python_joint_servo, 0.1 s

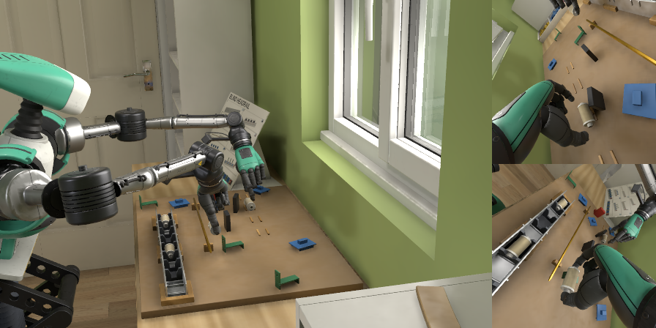R joints 126 54 -105 103 117 -59 -51, 544 -132 105, 17 -10 -98, 0 100 -10, 34, tips 15 12 124, 15 77 125, 6 45 63, -10 43 56, -22 42 51. L joints 107 34 -89 53 123 -71 -78, 692 176 69, 14 -1 -99, -3 100 -1, 44, tips 15 -6 124, 15 -87 125, 6 -43 74, -10 -40 66, -21 -39 59. Torso joints 118. Base. Camera 393 -1501 686, 16 94 -30, 98 -18 -4
right.servo_j([2.194, 0.943, -1.837, 1.806, 2.045, -1.023, -0.895])
right.gripper.move(0.034)
right.move_thumb(0.015, 0.012, 0.124)
right.move_index(0.015, 0.077, 0.125)
right.move_middle(0.006, 0.045, 0.063)
right.move_ring(-0.010, 0.043, 0.056)
right.move_little(-0.022, 0.042, 0.051)
left.servo_j([1.860, 0.590, -1.549, 0.916, 2.148, -1.245, -1.364])
left.gripper.move(0.044)
left.move_thumb(0.015, -0.006, 0.124)
left.move_index(0.015, -0.087, 0.125)
left.move_middle(0.006, -0.043, 0.074)
left.move_ring(-0.010, -0.040, 0.066)
left.move_little(-0.021, -0.039, 0.059)
torso.move(0.118)
base.move(0.000, 0.000, 0.000)

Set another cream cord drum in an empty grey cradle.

right.servo_j([2.259, 1.124, -1.883, 1.990, 2.010, -1.070, -0.881])
right.gripper.move(0.018)
right.move_thumb(0.016, 0.024, 0.123)
right.move_index(0.016, 0.066, 0.124)
right.move_ring(-0.011, 0.044, 0.055)
right.move_little(-0.021, 0.041, 0.052)
left.servo_j([1.856, 0.593, -1.551, 0.925, 2.143, -1.235, -1.362])
left.move_ring(-0.010, -0.041, 0.066)
torso.move(0.119)
